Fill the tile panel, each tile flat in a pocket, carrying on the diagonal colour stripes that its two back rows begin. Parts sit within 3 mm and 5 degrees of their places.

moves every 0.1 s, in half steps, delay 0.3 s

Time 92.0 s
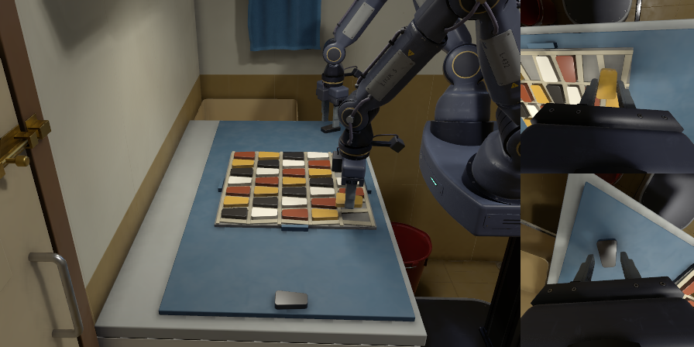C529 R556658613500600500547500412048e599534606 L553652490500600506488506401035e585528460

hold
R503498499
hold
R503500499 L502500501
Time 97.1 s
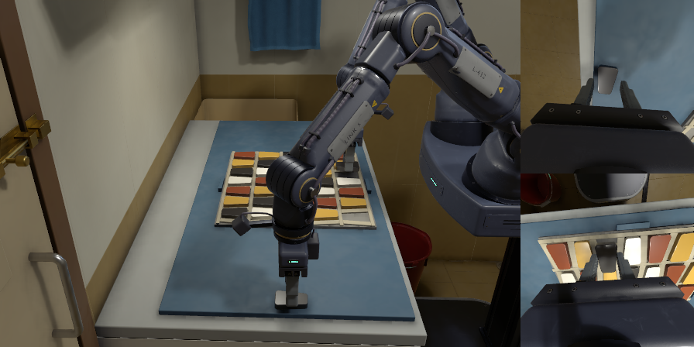C529 R558655533500600500495500400035e591529557 L514658417500600500503500600048e564551454

R502514501 L504512501497502501500
R504526499500502500500 L502516501
R504526501 L500514500
R502518501500500500510 L502508501500500500460
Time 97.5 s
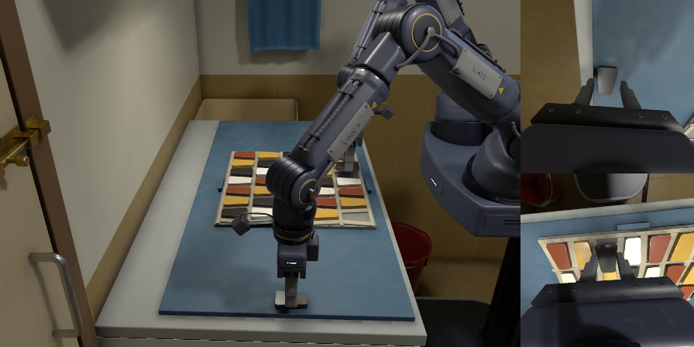C529 R558655533500600500496500400035e590529556 L514659417500600500507500600048e563551454

R502508501499500502505 L502502501500500500460
L502500501500500500460
R504500501500500500500
L503498503500500500460
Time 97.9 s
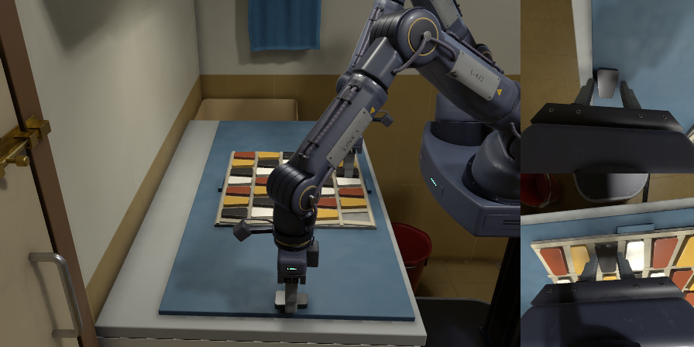C529 R558660533500600500495500400035e588532554 L514662417500600500507500600048e562553454

L503498503500500500490
R501494503 L501494503500500500490
R501478503 L501470503500502500490
R500460506 L504448506500508500500
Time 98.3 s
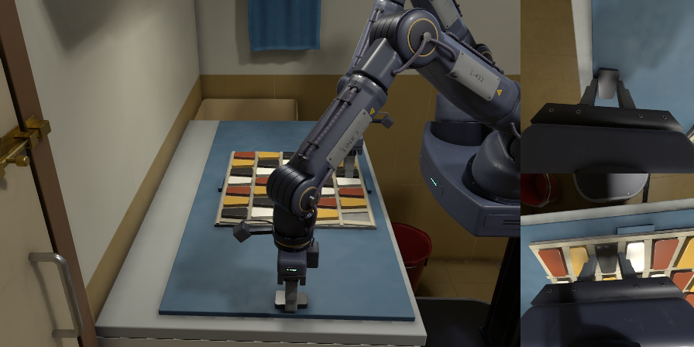C529 R558660533499600500495500400040e588532554 L514662417500600500507500600035e562553454

R500450525 L517446525500530500500
R497452547 L529460545500558500500
R494454570 L541476568500586500500
R494456582500500500530 L548490579500604500500
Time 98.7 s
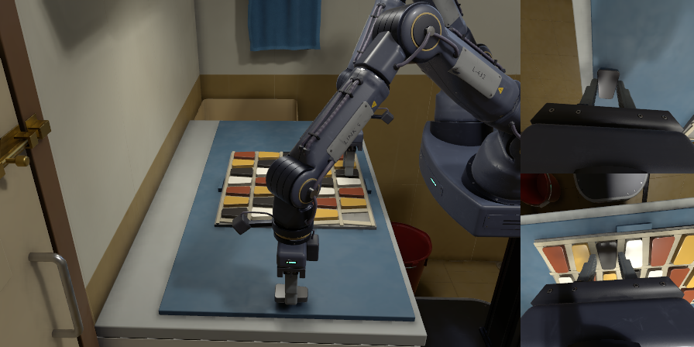C529 R558656533500600500495500400040e590529556 L514657417500600500510500600035e564550454

R493460584 L551498582500610500500e544458494
R493460586 L554498585500614500500
R493460586 L553498583500612500500
R493460586 L551498582501610498500
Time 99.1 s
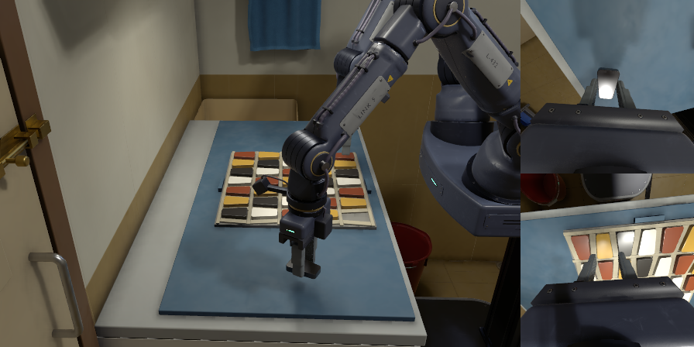C529 R556646548499600500495500400040e599523572 L523652432500600500569500573035e575537456

R491460584 L551498582501610498500
R491460585 L552498585500612500500
R493460584 L553498583500610500500
R493460586 L552498585501612498500
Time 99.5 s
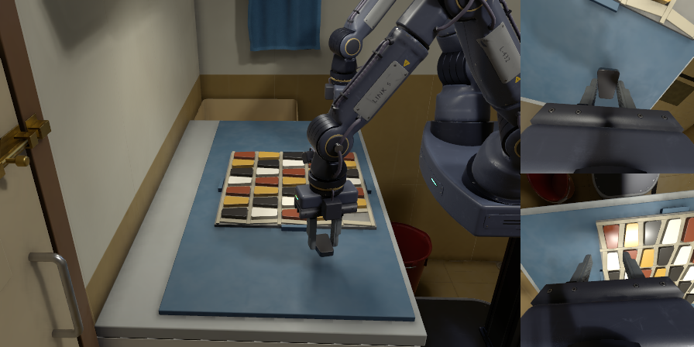C529 R555637566499600500495500400070e607521583 L534652449500600500600500500035e583531455

R493460584 L551498582501610498500
R493460584 L551500580500610500500
R493462580 L548502577500604500500
R494466574 L546504572500598500500
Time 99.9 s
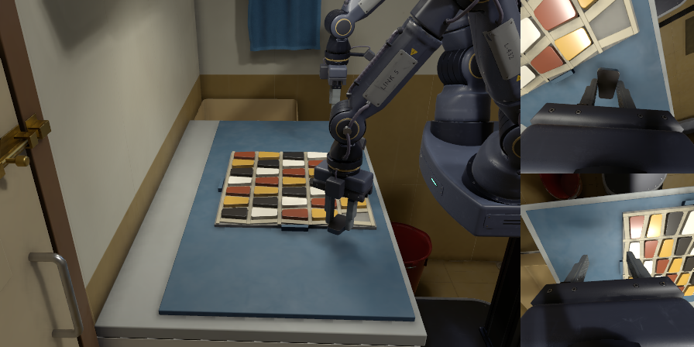C529 R553629584499600500495500400070e614520590 L544652466500600500569500427035e587528456

R496476549 L532510549501566498500
R499488523 L518516523503532499500
L506512506503512499500
R502498501
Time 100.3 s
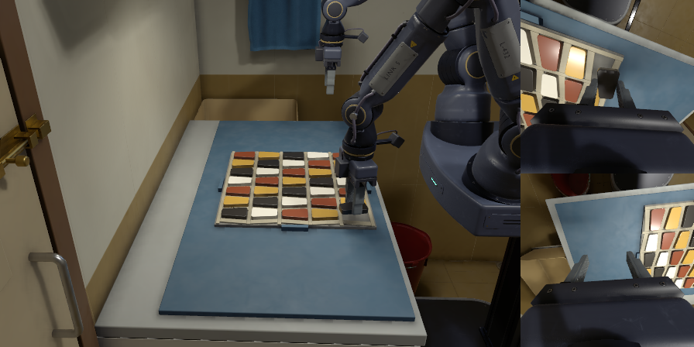C529 R551622600499600500495500400070e617520593 L554653482500600499503499400035e588527459

R503498499
hold
hold
hold
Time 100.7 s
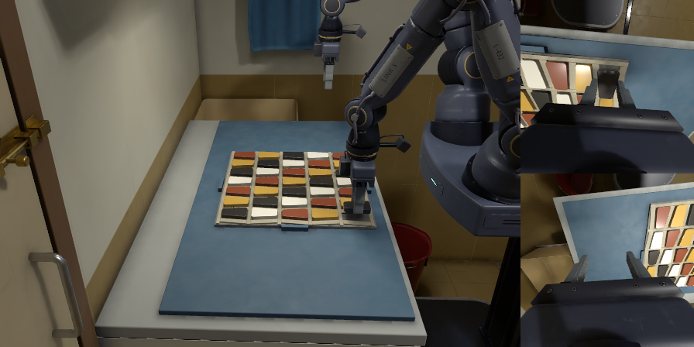C529 R551621601499600500495500400070e617521593 L555655484500600500494500400035e586528459

L501500498
R503500497
L501500496
R501498496
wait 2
L502514501500498500500
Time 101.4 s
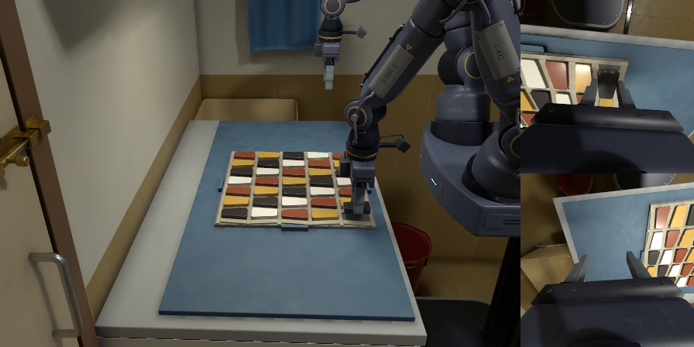C529 R551621601499600500495500400070e617521593 L555655483500600500495500400035e586528459

L503526499
L501526498500498500500
L501518498500498500510
L503510499500498500505
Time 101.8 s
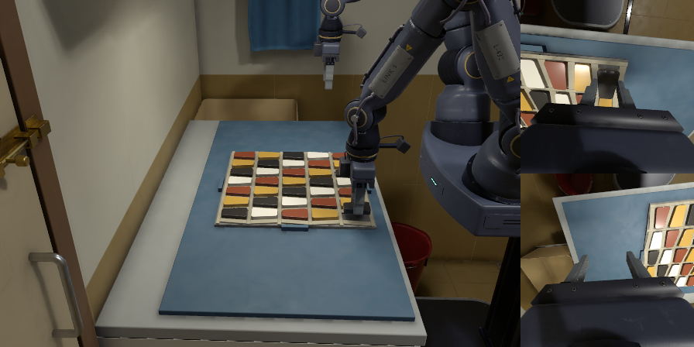C529 R551621601499600500495500400070e617521593 L555657483500600500495500400035e584530460

hold
hold
hold
hold
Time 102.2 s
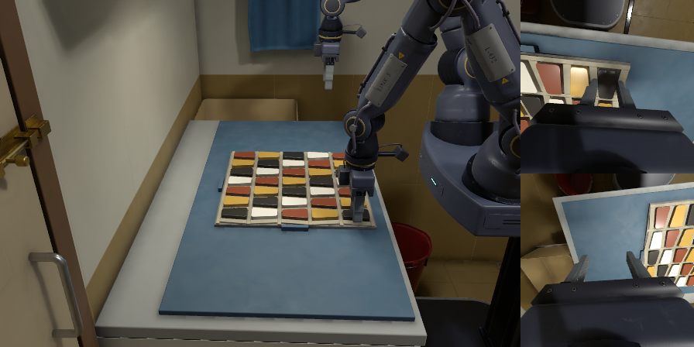C529 R551621601499600500495500400070e617520593 L555660483501600500497500400035e582531461

L500496500
L501478498
L500458494
L496442475
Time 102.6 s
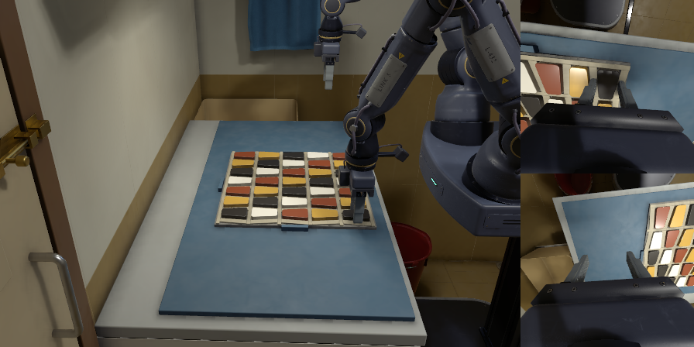C529 R551621601499600500495500400070e617521593 L555660483501600500497500400040e582531461

L490438454500502500500
L482436433
L480436420500500500530
L480436415500500500500
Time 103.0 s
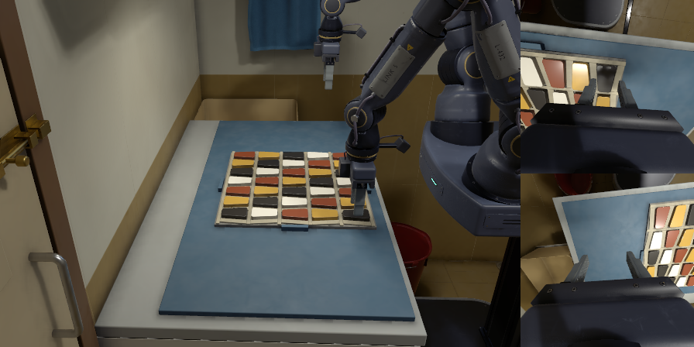C529 R551621601499600500495500400070e617520593 L554653481501600500497500400040e588528457

L478434415
L477434417
L477436417497502501500
L478438419
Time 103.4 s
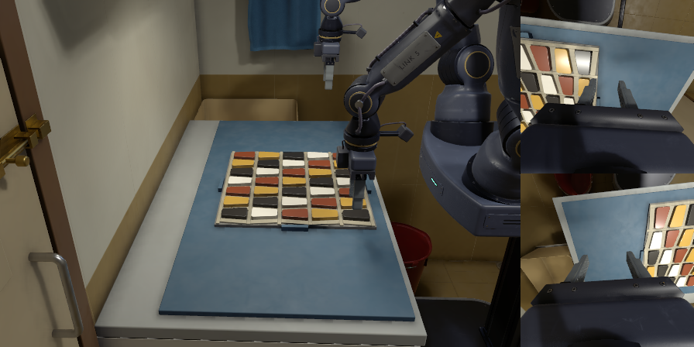C529 R551621601499600500495500400070e617521593 L549638463500600501496501400048e602523444

L482446427
L487462449
L494480473
L499492491
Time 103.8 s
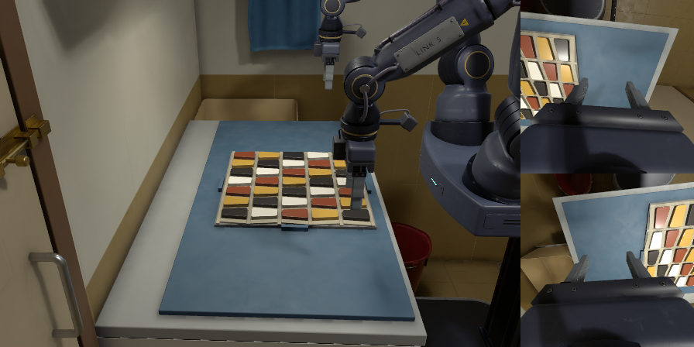C529 R551621601499600500495500400070e617521593 L544625446500600500495500400070e609522440

hold
hold
hold
hold
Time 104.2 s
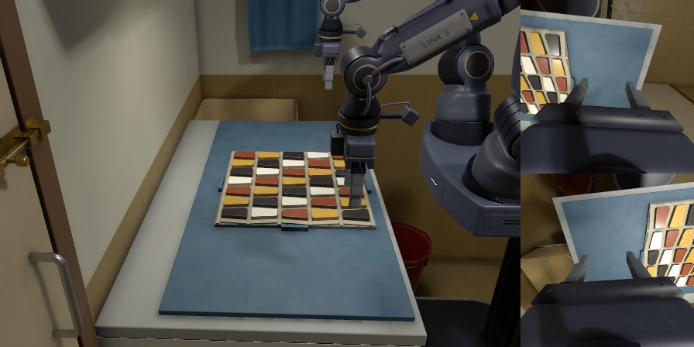C529 R551621601499600500495500400070e617521593 L543621441500600500495500400070e610522439

hold
R504498501
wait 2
R502500501
hold
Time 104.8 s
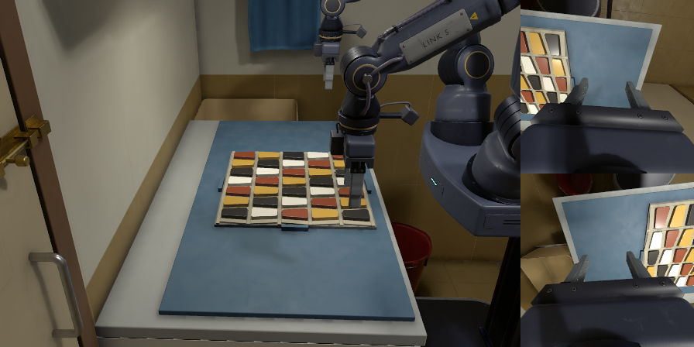C529 R551621601499600500495500400070e617520593 L543621441500600500495500400070e610522439

hold
hold
hold
hold
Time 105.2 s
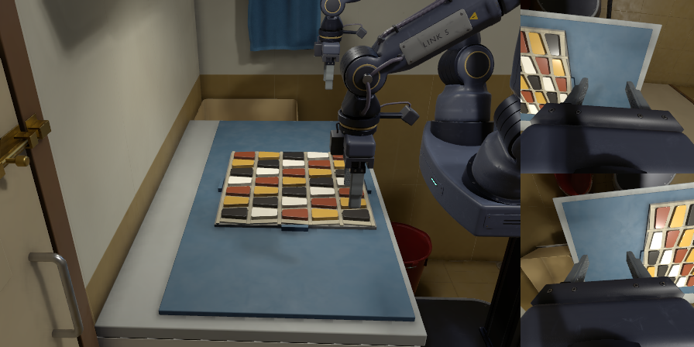C529 R551621601499600500495500400070e617521593 L543621441500600500495500400070e610522439

hold
hold
hold
hold
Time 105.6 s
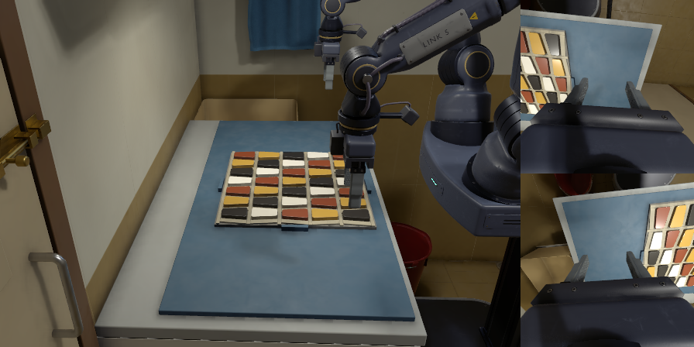C529 R551621601499600500495500400070e617521593 L543621441500600500495500400070e610522439

done
